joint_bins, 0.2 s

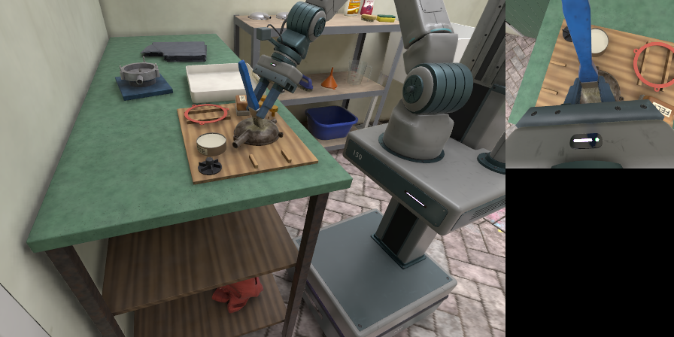R joints -73 -43 -87 135 -61 25 14, 457 -153 907, 57 12 -81, 22 -98 1, 31. Torso joints 413. Base. Camera 729 404 1195, -34 -72 -60, -91 41 3

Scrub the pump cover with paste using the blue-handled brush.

139 110 128 119 133 143 102 0 128 128 128 128
